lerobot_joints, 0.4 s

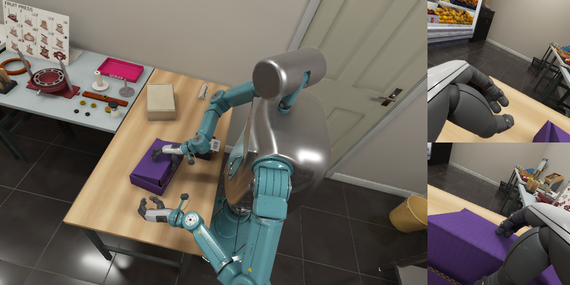R joints 46 19 -87 106 -10 -79 106, 436 17 107, 27 30 -92, 96 -17 23, 79, tips 14 1 124, 22 91 125, 6 99 124. L joints -8 53 -31 121 -34 -35 151, 431 226 153, 57 -68 -45, -77 -64 0, 13, tips 15 -33 124, 21 -60 125, 5 -60 125. Torso joints 379. Base. Camera 247 605 1070, -2 -63 -77, -97 -18 16
{"right_j1.pos": 45.8, "right_j2.pos": 19.3, "right_j3.pos": -87.0, "right_j4.pos": 106.4, "right_j5.pos": -10.5, "right_j6.pos": -79.0, "right_j7.pos": 106.4, "right_grip.pos": 83, "right_thumb_x.pos": 14.0, "right_thumb_y.pos": 0.7, "right_thumb_z.pos": 124.3, "right_index_x.pos": 21.7, "right_index_y.pos": 90.9, "right_index_z.pos": 125.5, "right_middle_x.pos": 5.6, "right_middle_y.pos": 98.9, "right_middle_z.pos": 124.2, "left_j1.pos": -7.6, "left_j2.pos": 52.8, "left_j3.pos": -31.5, "left_j4.pos": 121.4, "left_j5.pos": -33.9, "left_j6.pos": -34.6, "left_j7.pos": 151.2, "left_grip.pos": 13, "left_thumb_x.pos": 15.1, "left_thumb_y.pos": -32.6, "left_thumb_z.pos": 124.0, "left_index_x.pos": 21.3, "left_index_y.pos": -60.5, "left_index_z.pos": 125.3, "left_middle_x.pos": 4.5, "left_middle_y.pos": -60.4, "left_middle_z.pos": 124.7, "t1.pos": 379.3, "forward.pos": 0.0, "left.pos": 0.0, "turn_left.pos": 0.0}

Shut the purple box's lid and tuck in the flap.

{"right_j1.pos": 46.7, "right_j2.pos": 18.0, "right_j3.pos": -84.0, "right_j4.pos": 106.4, "right_j5.pos": 1.0, "right_j6.pos": -82.0, "right_j7.pos": 102.0, "right_grip.pos": 94, "right_thumb_x.pos": 14.9, "right_thumb_y.pos": -5.1, "right_thumb_z.pos": 124.5, "right_index_x.pos": 20.8, "right_index_y.pos": 98.9, "right_index_z.pos": 125.5, "right_middle_x.pos": 3.7, "right_middle_y.pos": 101.5, "right_middle_z.pos": 126.2, "left_j1.pos": -7.6, "left_j2.pos": 52.8, "left_j3.pos": -31.5, "left_j4.pos": 121.4, "left_j5.pos": -33.8, "left_j6.pos": -34.6, "left_j7.pos": 151.1, "left_grip.pos": 14, "left_thumb_x.pos": 14.9, "left_thumb_y.pos": -31.8, "left_thumb_z.pos": 124.0, "left_index_x.pos": 21.4, "left_index_y.pos": -59.9, "left_index_z.pos": 125.5, "left_middle_x.pos": 4.6, "left_middle_y.pos": -60.4, "left_middle_z.pos": 124.7, "t1.pos": 379.2, "forward.pos": 0.0, "left.pos": 0.0, "turn_left.pos": 0.0}
